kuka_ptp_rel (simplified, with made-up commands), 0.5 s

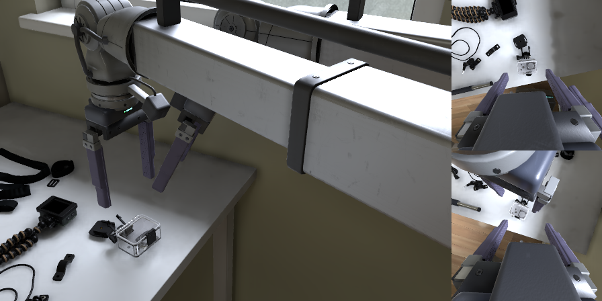R joints -18 135 162 10 -66 -17, 793 114 138, 34 27 -90, 56 -83 -4, 80. L joints 0 177 203 0 -90 12, 829 170 114, 0 0 -100, 21 -98 0, 80. Torso joints 509. Camera 322 441 510, 63 -58 -52, -68 -74 1

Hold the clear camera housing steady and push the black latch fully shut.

END
